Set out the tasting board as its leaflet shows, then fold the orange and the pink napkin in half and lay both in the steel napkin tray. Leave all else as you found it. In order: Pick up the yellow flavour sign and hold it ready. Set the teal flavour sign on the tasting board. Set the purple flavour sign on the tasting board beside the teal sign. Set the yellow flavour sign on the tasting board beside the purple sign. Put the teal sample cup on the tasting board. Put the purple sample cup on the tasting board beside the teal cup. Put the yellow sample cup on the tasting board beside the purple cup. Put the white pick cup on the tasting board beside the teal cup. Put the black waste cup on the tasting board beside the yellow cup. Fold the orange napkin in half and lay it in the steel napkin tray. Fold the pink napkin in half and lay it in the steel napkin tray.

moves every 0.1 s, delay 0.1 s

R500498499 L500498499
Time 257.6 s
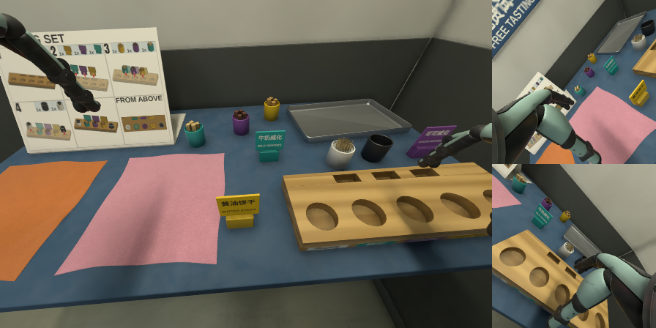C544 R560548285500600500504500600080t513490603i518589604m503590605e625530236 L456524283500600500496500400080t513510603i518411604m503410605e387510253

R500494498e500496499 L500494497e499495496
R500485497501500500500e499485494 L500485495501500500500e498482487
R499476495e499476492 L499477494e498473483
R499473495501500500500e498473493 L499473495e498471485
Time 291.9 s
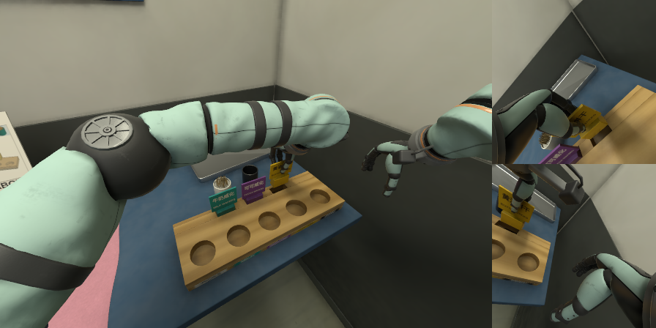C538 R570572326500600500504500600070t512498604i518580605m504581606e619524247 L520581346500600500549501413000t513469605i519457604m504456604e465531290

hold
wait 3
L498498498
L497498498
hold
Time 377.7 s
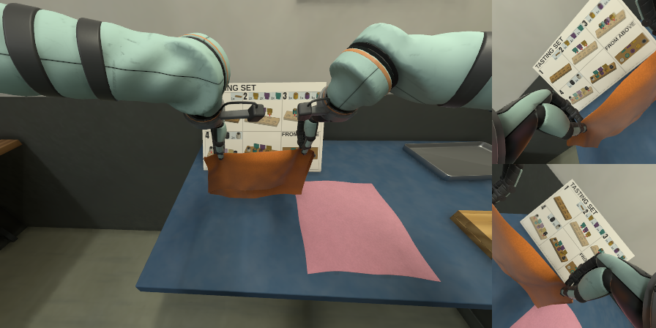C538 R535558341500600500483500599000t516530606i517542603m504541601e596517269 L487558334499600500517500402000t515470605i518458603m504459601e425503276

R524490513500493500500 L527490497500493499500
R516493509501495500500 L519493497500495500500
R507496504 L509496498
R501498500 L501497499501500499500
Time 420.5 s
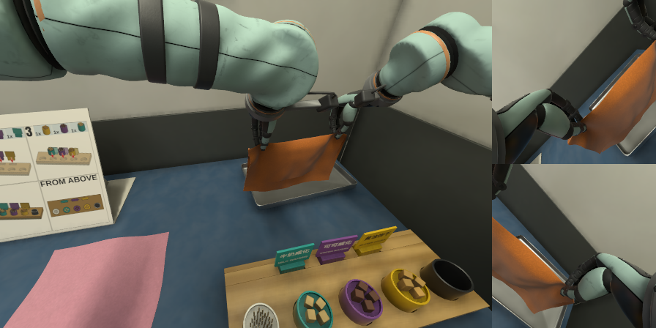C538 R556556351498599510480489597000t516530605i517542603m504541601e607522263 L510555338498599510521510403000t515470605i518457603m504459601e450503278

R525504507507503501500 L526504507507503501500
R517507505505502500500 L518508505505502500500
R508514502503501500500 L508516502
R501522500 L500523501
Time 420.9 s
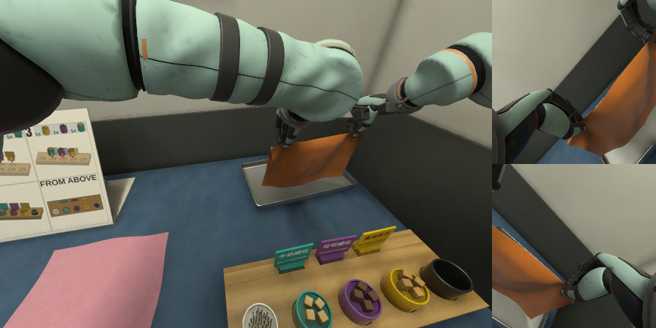C538 R566559355496598519483480597000t516530605i517542603m504541601e611526260 L520559342496598519517519403000t515470605i518457603m504459601e458508280

R498526502 L498525502501501499500
R497526505 L498526504
R497525507 L497525507
R497524509 L495524510
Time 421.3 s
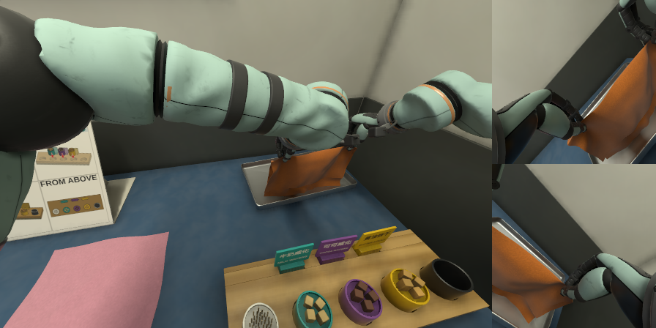C538 R566571357496598520484480597000t516530605i517542603m504541601e612531263 L520571344497598519516520403000t515470605i518457603m504459601e458513283

R495522512 L495522513
R494520515 L494521515
R494519517 L494520517
R494518518 L494518518
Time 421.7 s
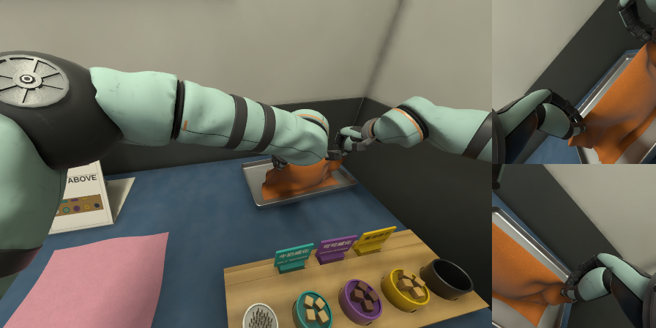C538 R564583364496598519484480597000t516530605i517542603m504541601e608536269 L518583351497598519516519403000t515470605i518457603m504459601e458521287

R494518519 L494518518e505520507
R494518518 L494518518
R494517518 L494517518
R494518518 L493518518
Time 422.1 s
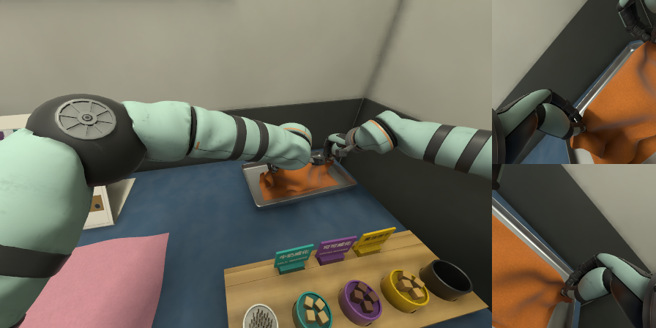C537 R562591372496598519484480597000t516530605i517542603m504541601e601542277 L516591360497598519516519403000t515470605i518457603m504459601e460530291

R494518518 L493518519
R493516518 L494517518
R494514516 L494514515
R495509513 L494510513
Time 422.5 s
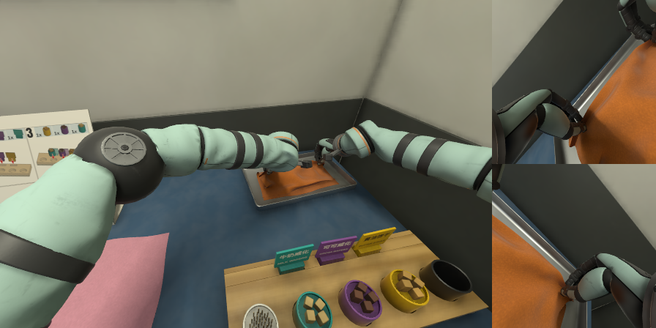C538 R559601382496598519483480597000t516530605i517542603m504541601e592549282 L513600369497598519516519403000t515470605i518457603m504459601e461539292

R497504506 L497505506
hold
R499498498 L499498499
hold
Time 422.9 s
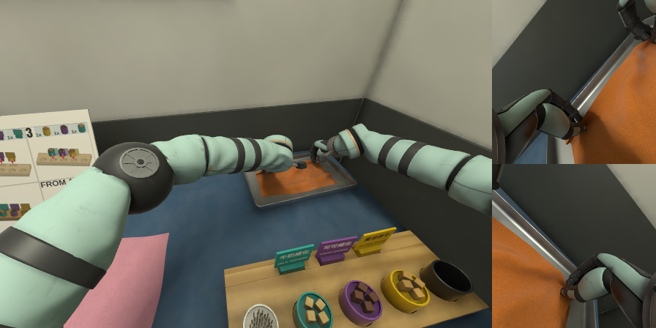C538 R559602384496598520484480597000t516530605i517542603m504541601e590551284 L513602371497598519516520403000t515470605i518457603m504459601e462541293

hold
hold
hold
R499497498 L498498497
R498496498
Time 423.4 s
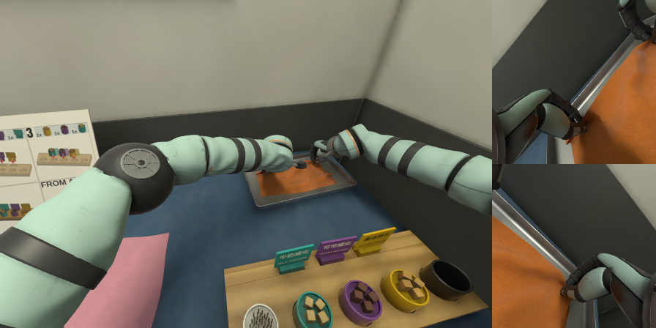C538 R559602384496598520484480597000t516530605i517542603m504541601e590551284 L513602371497598519516520403000t515470605i518457603m504459601e462541293

R498497498
L498498499
hold
hold
R500489493 L500488493
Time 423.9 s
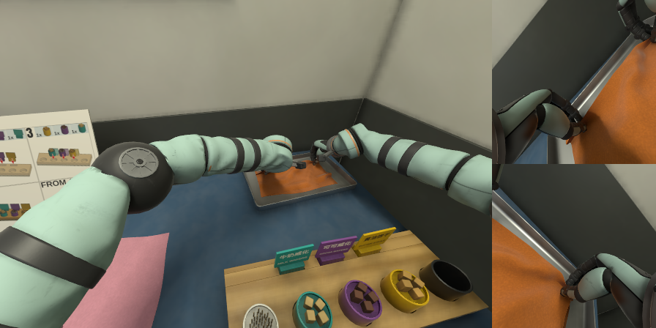C538 R559602384496598520484480597000t516530605i517542603m504541601e590551284 L512602371497598519516520403000t515470605i518457603m504459601e462541293

R502479487 L501479488
R503475482 L503475483
R503475480 L503476480e501480496
R504477479 L504478479e500481495
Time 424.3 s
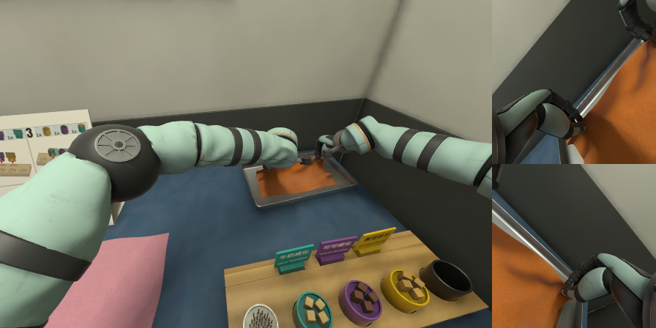C538 R560592378496598520484479596000t516530605i517542603m504541601e597544279 L514593365497598520516520403000t515470605i518457603m504459601e460531291

R504479479 L504478479
R504479478 L504478478
R504478477e511484487 L504478478
R504477477e510485487 L504478478
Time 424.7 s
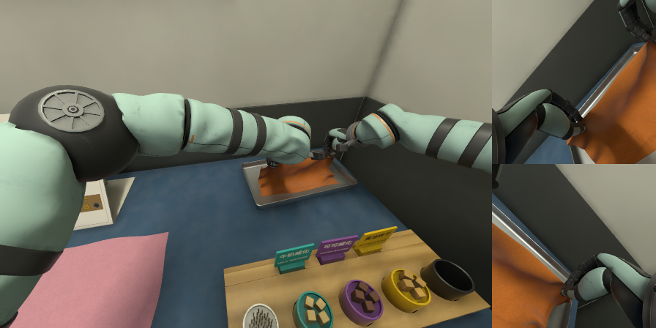C538 R563582367497598521484479596000t516530605i517542603m504541601e605536272 L517582354497598520516520403000t515470605i518457603m504459601e458522288

R504478478 L504478478
R505479478 L505479478
R505480478 L505480478
R504484479 L504484479
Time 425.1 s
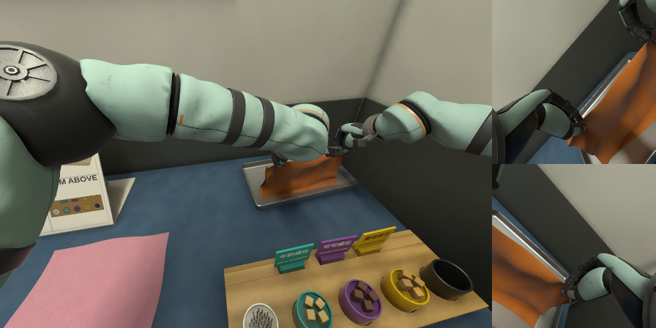C538 R565575359496598520484479596000t516530605i517542603m504541601e610531264 L519575346497598520516520403000t515470605i518457603m504459601e458514284

R503488482 L503488482
R501492489 L501493489
hold
hold
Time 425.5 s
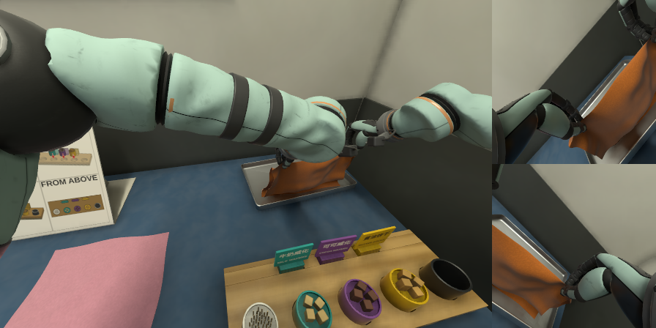C538 R567572354496598520484480597000t516530605i517542603m504541601e613530261 L520572342497598520516520403000t515470605i518457603m504459601e458511283

hold
hold
hold
hold
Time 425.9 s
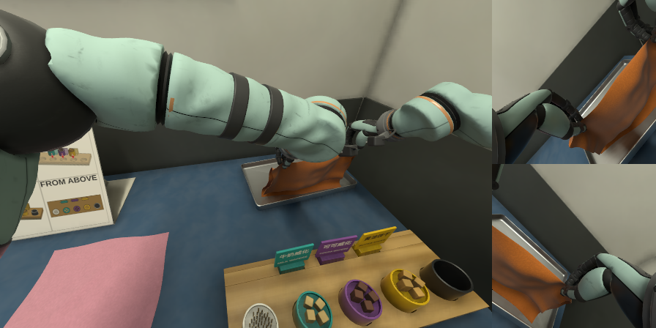C538 R567572354496598520484480597000t516530605i517542603m504541601e613530261 L520572341497598519516520403000t515470605i518457603m504459601e458511282

hold
hold
hold
hold
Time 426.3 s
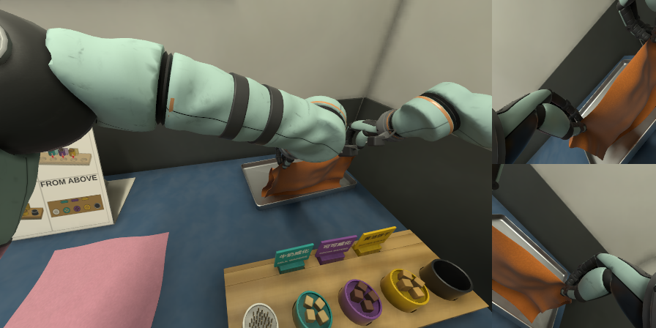C538 R567572354496598520484480597000t516530605i517542603m504541601e613530261 L520572341497598519516520403000t515470605i518457603m504459601e458511282

hold
hold
hold
hold
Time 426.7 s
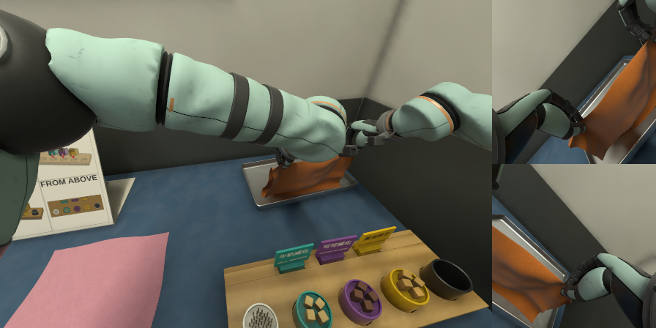C538 R567572354496598520484480597000t516530605i517542603m504541601e613530261 L520572341497598519516520403000t515470605i518457603m504459601e458511282

hold
hold
hold
hold
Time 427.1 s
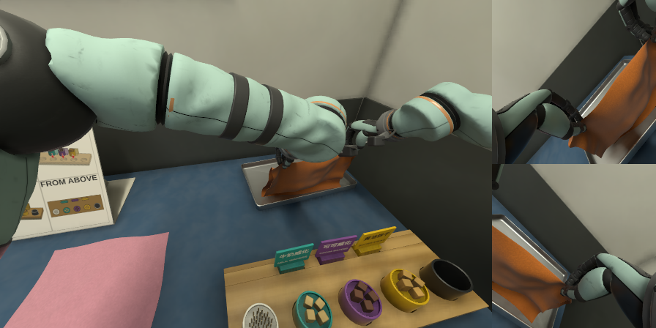C538 R567572354496598520484480597000t516530605i517542603m504541601e613530261 L520572341497598519516520403000t515470605i518457603m504459601e458511282

hold
hold
hold
hold
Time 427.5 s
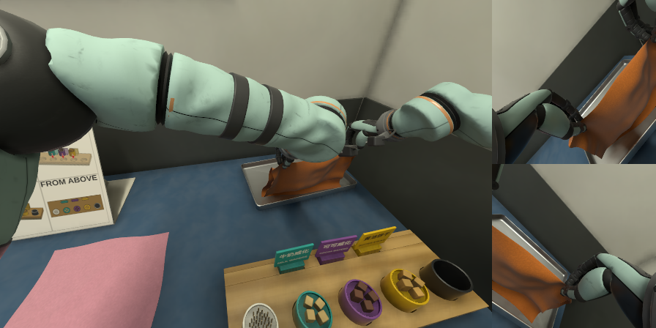C538 R567572354496598520484480597000t516530605i517542603m504541601e613530261 L520572341497598519516520403000t515470605i518457603m504459601e458511282

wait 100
R499486498 L499486498
R499474498 L499474498
R499471497 L499471497
R499474497 L499474497
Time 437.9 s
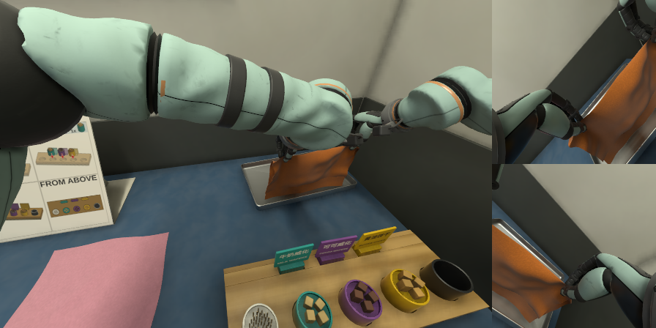C538 R567562354496598520484480597000t516530605i517542603m504541601e613527260 L520562341497598519516520403000t515470605i518457603m504459601e457508281

R499483498 L499484499
hold
hold
L499498499
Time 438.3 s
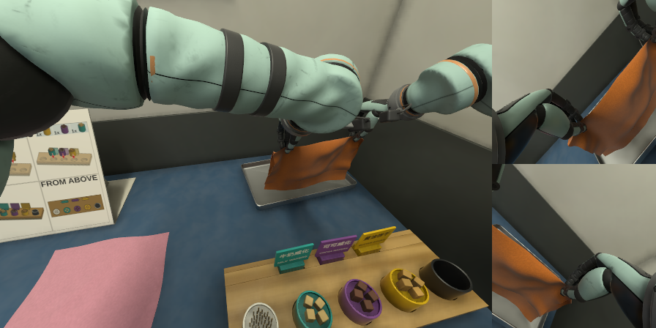C538 R567560354496598520484480597000t516530605i517542603m504541601e612526259 L520560341497598519516520403000t515470605i518457603m504459601e457507280

hold
L498498498
hold
hold
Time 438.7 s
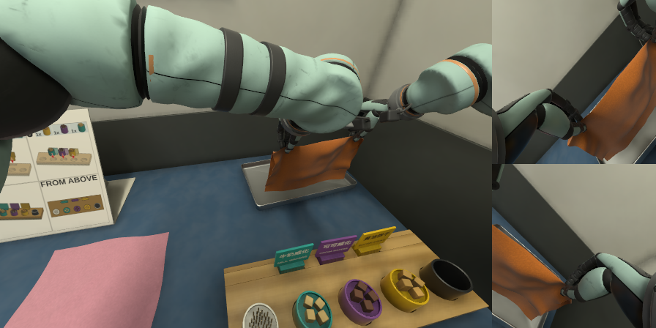C538 R567560354496598520484480597000t516530605i517542603m504541601e612526260 L520560341497598520516520403000t515470605i518457603m504459601e457507280

hold
hold
hold
hold
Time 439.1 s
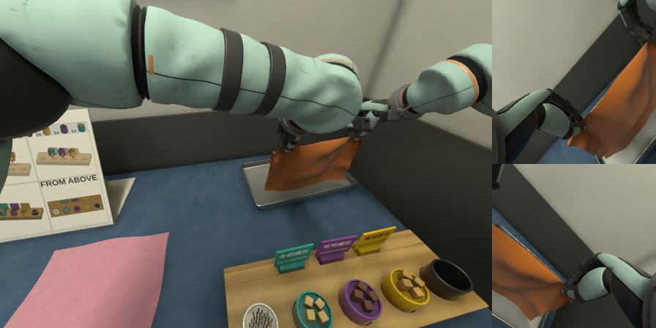C538 R567560354496598520484480597000t516530605i517542603m504541601e612526259 L520560341497598519516520403000t515470605i518457603m504459601e457507280

hold
R499498499
hold
hold
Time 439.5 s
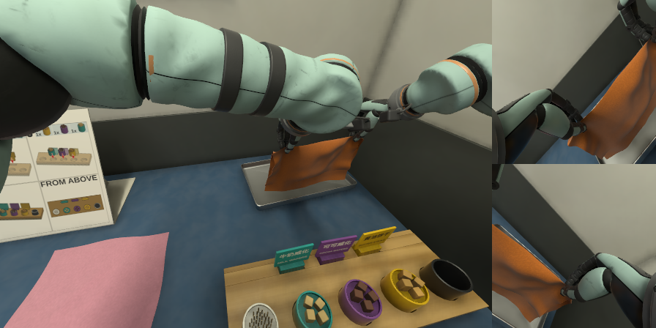C538 R567560354496598520484480597000t516530605i517542603m504541601e612526259 L520560341497598519516520403000t515470605i518457603m504459601e457507280

hold
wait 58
R499508499 L499508499
R499519500 L499519500
R498524503 L498524503
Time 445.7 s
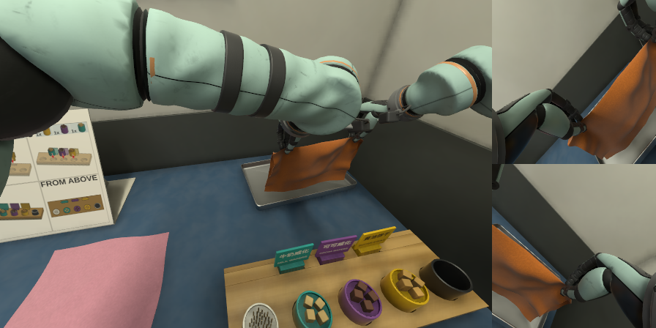C538 R567563354496598520484480597000t516530605i517542603m504541601e613528260 L520563341497598520516520403000t515469605i518457603m504459601e457509281

R497524506 L497525506
R496524509 L496524508
R496523511 L495523511e506515508
R495521513 L495521514e506516508
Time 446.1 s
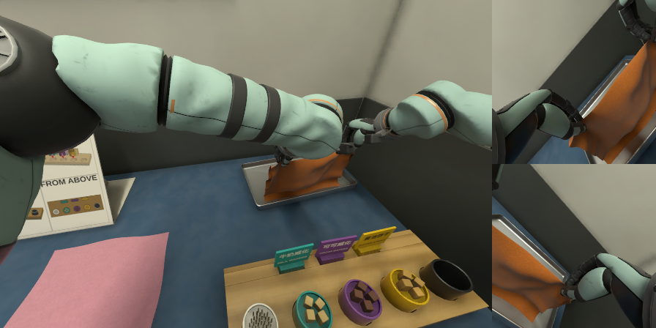C538 R566576358496598519484480597000t516530605i517542603m504541601e611532264 L519576345497598519516520403000t515469605i518457603m504459601e458514284

R495519516 L495519516e504521511
R494519518 L494519517
R494518518 L493519518
R494517518 L493517519
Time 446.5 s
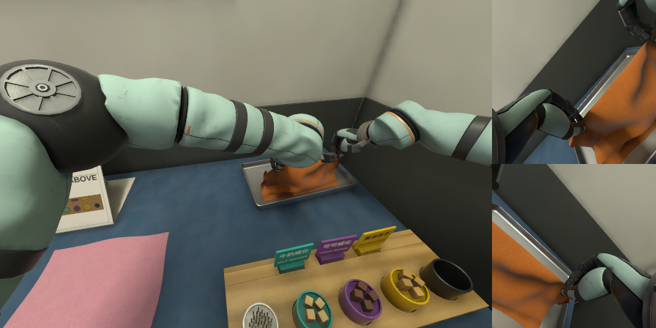C538 R563585366496598519484480597000t516530605i517542603m504541601e606537271 L517585353497598519516519403000t515469605i518457603m504459601e459522288

R494517518 L494517518
R494517518 L494518518
R494518518 L493518518
R493517519 L494518518
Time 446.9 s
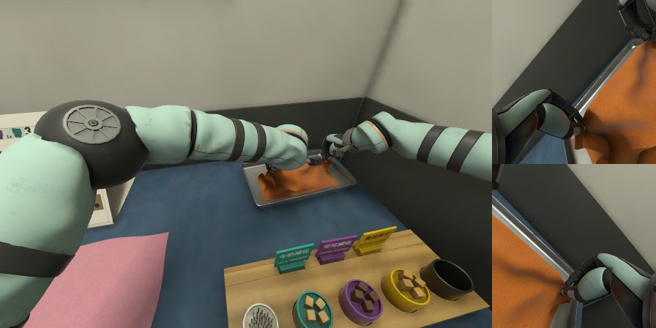C538 R561593374496598519484480597000t516530605i517542603m504541601e599543278 L515593361497598519516519403000t515469605i518457603m504459601e459531291

R493516518 L494517518
R495514516 L494514516
R496510513 L495510513
R497504506 L496505507
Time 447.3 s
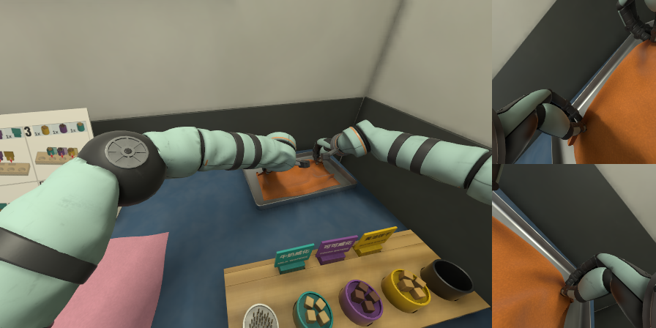C538 R559601383496598519484480597000t516530605i517542603m504541601e591550283 L512601370497598519516519403000t515469605i518457603m504459601e461540292

R498500500
hold
hold
hold
